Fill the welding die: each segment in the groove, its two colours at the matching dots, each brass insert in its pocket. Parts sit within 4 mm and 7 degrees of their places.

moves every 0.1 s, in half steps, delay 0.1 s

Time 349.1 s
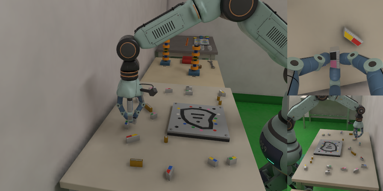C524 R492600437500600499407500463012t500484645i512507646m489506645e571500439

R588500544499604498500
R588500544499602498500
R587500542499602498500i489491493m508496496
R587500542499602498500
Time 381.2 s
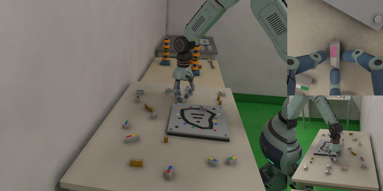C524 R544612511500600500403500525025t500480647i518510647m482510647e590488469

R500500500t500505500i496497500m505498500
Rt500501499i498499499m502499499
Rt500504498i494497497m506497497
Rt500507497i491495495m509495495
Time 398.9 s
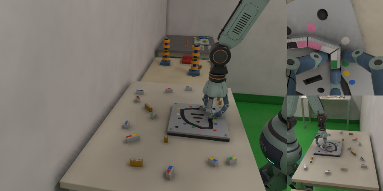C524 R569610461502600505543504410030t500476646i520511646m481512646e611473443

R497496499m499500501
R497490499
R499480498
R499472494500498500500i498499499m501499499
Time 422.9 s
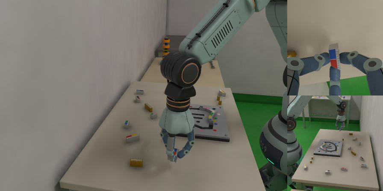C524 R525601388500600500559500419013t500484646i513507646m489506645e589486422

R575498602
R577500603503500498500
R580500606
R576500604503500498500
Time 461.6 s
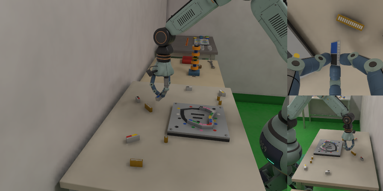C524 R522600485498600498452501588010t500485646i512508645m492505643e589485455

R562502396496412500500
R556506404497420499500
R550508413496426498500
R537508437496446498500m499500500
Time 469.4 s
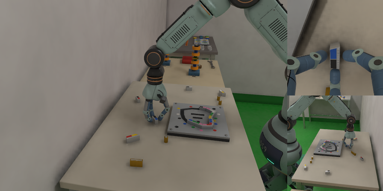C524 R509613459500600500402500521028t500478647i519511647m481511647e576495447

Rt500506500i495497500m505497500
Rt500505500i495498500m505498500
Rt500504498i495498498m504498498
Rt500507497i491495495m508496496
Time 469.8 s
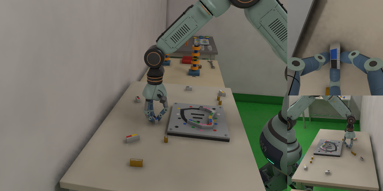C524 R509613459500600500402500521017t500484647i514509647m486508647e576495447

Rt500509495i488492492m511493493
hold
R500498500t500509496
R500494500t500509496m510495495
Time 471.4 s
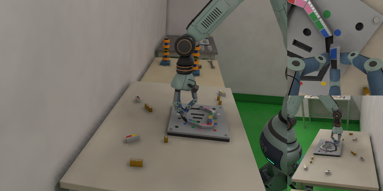C524 R538602456501600496402502521013t500485646i513508646m487507645e599478445

R507506500499500498500
R502504499i489491493
R500502500
hold
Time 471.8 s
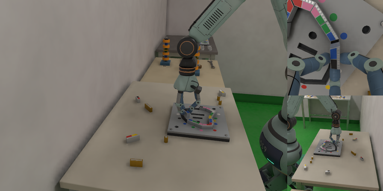C524 R540603455501600495402502521013t500485646i513507646m488507645e599478445

hold
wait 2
R499502498499500498500
R499506498
R500508500i489491493m510494495
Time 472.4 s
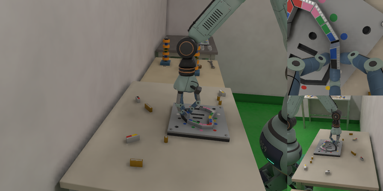C524 R539604455502600495402503521013t500485646i513507646m488507645e598479445

R500508500
R500508500
R500508500
R500506500
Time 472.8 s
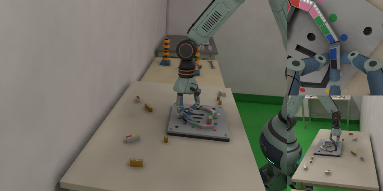C524 R539606455502600495402503521013t500485646i513507646m488507645e596480445

R500506500
R500508500
R500510500
R500508500
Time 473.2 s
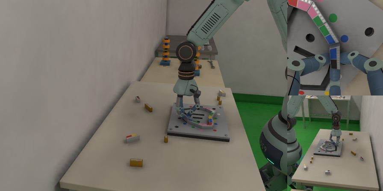C524 R539608455502600495402503521013t500485646i513507646m488507645e595480446

R502506499
R502506499
R500508500
R500508500
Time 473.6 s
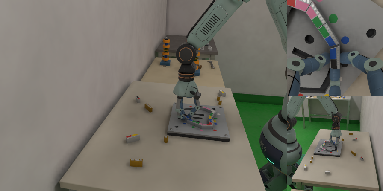C524 R540609455502600495402503521013t500485646i513507646m488507645e595481446

R500506500
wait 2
R500502500
R500500500t500508496i492492495m507496496
Rt500503499i497497499m502499499
Rt500499500i501501500m499501500
Rt500497500i503502500m497502500
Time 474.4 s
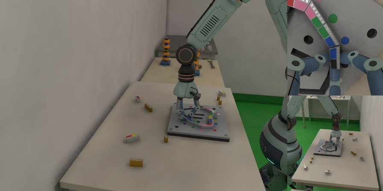C524 R539610455502600495402503521015t500484646i514507646m487507646e594481446

Rt500496500i504502500m496502500
hold
Rt500497500i503501500m498501500
Ri502501500
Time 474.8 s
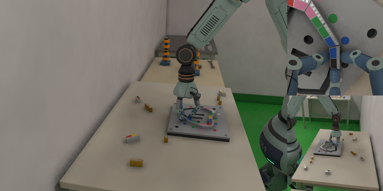C524 R539610455502600495402503521023t500480646i517509646m483509646e594481446

R500500500
R500496500
R500490500
R501480502m499501500
R501470506502504499500t500499500i501501501m498502501
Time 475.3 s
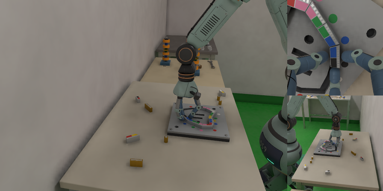C524 R539608455502600495402503521025t500479646i518510646m483509645e596480446

R505466523502514499500t500498500
R510466543500526500500m498501501
R516476572500544500500i501501500
R523486598503560501500
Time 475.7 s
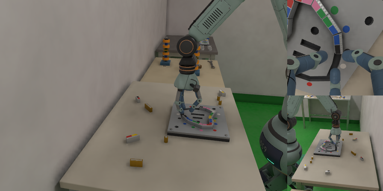C524 R541601462501600495406503535028t500477646i519511647m481511646e600478447

R528494614504570500500
R531498622504574500500
R530500625503576498500
R530502625503578498500
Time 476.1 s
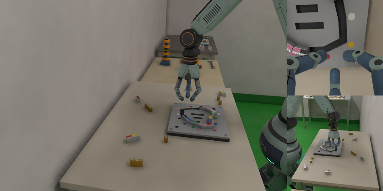C524 R546600484499600496432503573029t500477646i520511647m481511646e601478453

R529502628503580498500
R530504625505576497500
R530510625505576497500
R530514625503578498500
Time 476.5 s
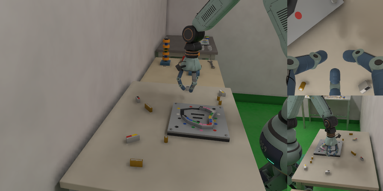C524 R554600515499600498490502600029t500477646i520511647m481511647e599483468

R528516617503572498500
R524516603503562498500
R517516577503546498500
R511512548503530498500
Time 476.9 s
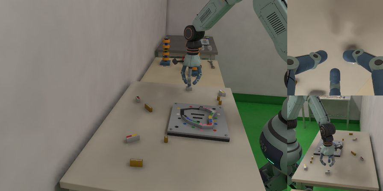C524 R559604539500600499540501592029t500477646i520511647m481511647e597489481

R506506525502516499500
hold
hold
hold
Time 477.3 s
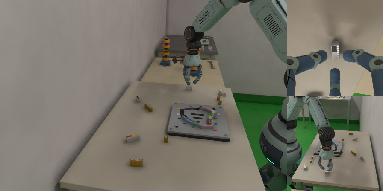C524 R561605543500600500549500587029t500477646i520511647m481511647e597491483

R501508502
R502516503500498500500
R504526502
R504532502503498501500
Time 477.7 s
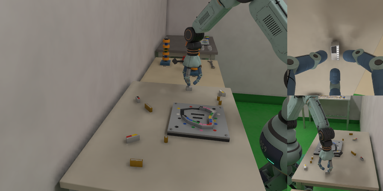C524 R561607543500600500548500588029t500477646i520511647m481511647e597491484

R503528501
R501520502t500504500i496498500m504498500
R500510500
Rt500504500i496498500m504498500
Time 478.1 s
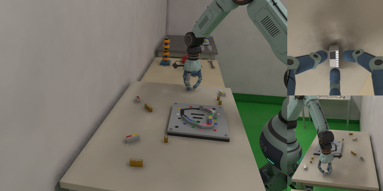C524 R561613544500600501547499588026t500479646i518511647m482510647e595494486

R500500500t500504500i496497500m504498500
Rt500504500i496497500m504498500
Rt500504500i496498500
Rt500502499i496498498m504498498
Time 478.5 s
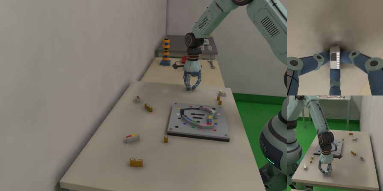C524 R561613544500600501547499588018t500483647i515508647m486508647e595494486

Rt500505497i492496495m508495495
Rt500507496i491494494m509494494
R500494500t500508496i491494495m509494495
R500486500m509495496
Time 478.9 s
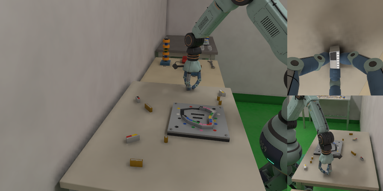C524 R561613544500600501547499588014t500484646i513508646m488507645e595494485

R501474497500498500500
R497462492498496501500t500508497i491494495
R494454475498486501500t500509496i490493494m509495495
R488456454500474500500t500510496i489492494m510494495
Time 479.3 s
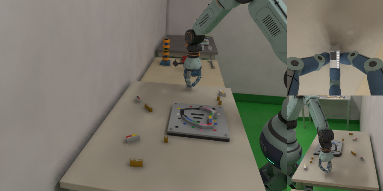C524 R561607543500600501546500589013t500484646i513508646m489506646e597491483

R477468420500458500500t500510495i488491493m511494494
R469482392498442501500
R464492374498430501500m510494494
R463498368497426502500
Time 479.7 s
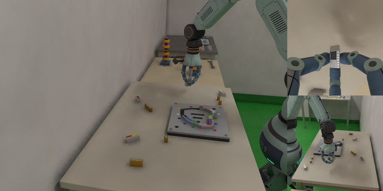C524 R556600524499600500511500599012t500485646i513507646m489506645e599483468

R462502362497422502500
R462502366497424502500
R460502363496422500500
R460502367496424500500
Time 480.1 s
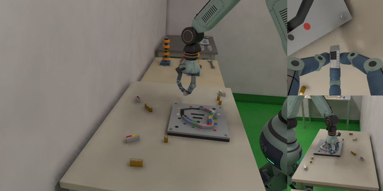C524 R547600494498600499455500589012t500485646i513507646m489506645e600479455

R463506372496428500500
R467508389496438500500
R476510419496454500500
R484510447496470500500
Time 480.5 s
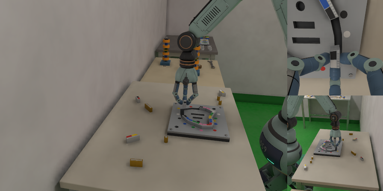C524 R541602471500600497421502561012t500485646i513507646m489506645e599478449

R492508476497486499500
R497506492t500510495i489490493
R499504498498500501500
hold
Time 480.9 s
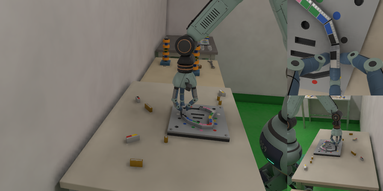C524 R539603463501600496413503548012t500485646i513507646m489506645e598479447

hold
hold
hold
R499502503503502501500m509495495
R499506503
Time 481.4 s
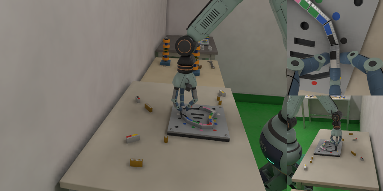C524 R538604463500600496413502549012t500485646i513507646m489506645e597479447

R500508500503502501500
R500508500
R500508500
R500506500
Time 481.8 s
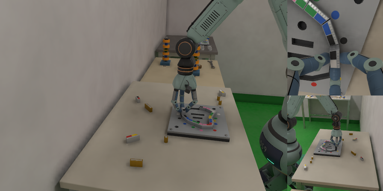C524 R538606464500600497413501550012t500485646i513507646m489506645e596480447

R500506500
R500506500
R500508500
R499510498t501511495i489490493m508494496
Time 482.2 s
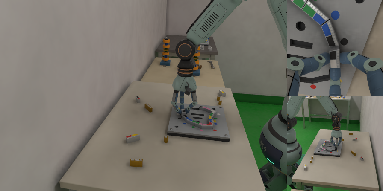C524 R538607464500600497413501550012t500485646i513507646m489506645e595480448

R499508498
R500506500
R501506502
R500508500
